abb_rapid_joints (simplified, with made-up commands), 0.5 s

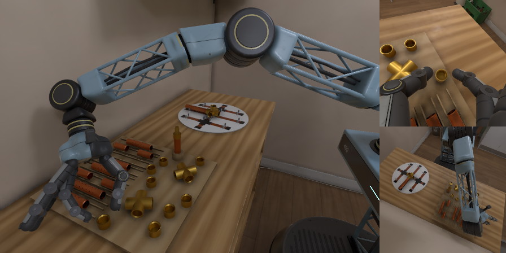R joints -3 65 27 52 18 88 -36, 783 371 58, -53 52 -67, 64 77 9, 38, tips 0 -32 176, 30 125 157, 0 30 178, -30 125 157. Torso joints 327. Base. Camera 498 631 437, 25 -85 -47, -96 -29 1
MoveAbsJ [-3.3,65.1,27.5,52.4,18.1,88.3,-36.1], v10, fine, tool0;
g_MoveTo 38.0;
Set_thumb [0.0,-31.6,175.6];
Set_index [30.3,124.8,156.6];
Set_middle [0.0,29.7,177.8];
Set_ring [-30.3,124.8,156.6];
Set_torso [326.6];
Set_base [0.0,0.0,0.0];

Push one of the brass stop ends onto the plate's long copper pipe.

MoveAbsJ [-3.2,66.5,27.3,52.9,17.8,86.7,-37.3], v60, fine, tool0;
g_MoveTo 32.5;
Set_thumb [0.0,-27.6,175.6];
Set_index [30.3,124.6,156.0];
Set_middle [0.0,25.7,177.8];
Set_ring [-30.3,124.6,156.0];
